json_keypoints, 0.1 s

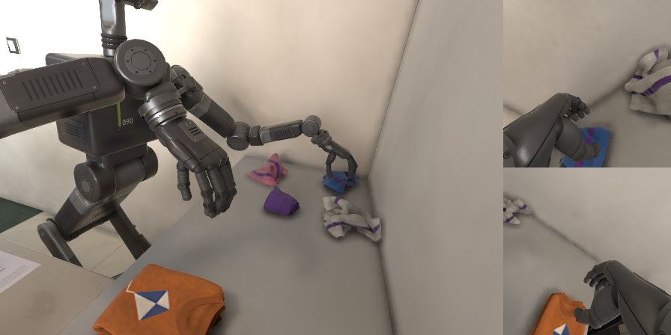R 478 -229 1063, -1 0 -100, 100 8 -1, 50, tips 15 14 124, 21 79 125, 4 79 125, -12 79 122, -28 81 110. L 623 467 888, 20 4 -98, -96 -20 -20, 57, tips 15 -11 124, 21 -83 126, 4 -83 125, -13 -83 121, -28 -86 109. Base. Camera 715 -563 1304, -38 83 -40, 89 45 9
{"right": {"points": [478.8, -229.5, 1183.0, 443.4, -232.3, 1063.1, 512.9, -226.6, 1062.8], "thumb": [15.3, 14.4, 124.4], "index": [21.1, 79.1, 125.2], "middle": [3.8, 79.1, 125.2], "ring": [-12.5, 79.3, 121.8], "little": [-27.9, 81.5, 109.6]}, "left": {"points": [599.0, 462.2, 1005.3, 585.8, 459.6, 880.1, 659.4, 475.0, 895.5], "thumb": [14.7, -11.0, 124.4], "index": [21.0, -82.8, 125.5], "middle": [3.7, -82.8, 125.2], "ring": [-12.8, -83.3, 121.3], "little": [-27.6, -85.6, 108.8]}, "base": [0.0, 0.0, 0.000]}

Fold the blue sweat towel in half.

{"right": {"points": [478.9, -229.5, 1182.9, 443.6, -232.3, 1063.1, 512.9, -226.6, 1062.8], "thumb": [15.0, 13.8, 124.6], "middle": [3.9, 78.7, 125.1], "ring": [-12.4, 78.7, 121.9], "little": [-27.8, 81.6, 109.5]}, "left": {"points": [612.4, 456.9, 998.3, 587.1, 451.8, 874.6, 664.2, 468.0, 883.6], "thumb": [14.8, -10.5, 124.4], "index": [21.0, -84.4, 125.5], "middle": [3.7, -84.2, 125.2], "ring": [-12.7, -84.7, 121.3], "little": [-27.6, -86.6, 108.8]}, "base": [-0.1, 0.0, 0.000]}
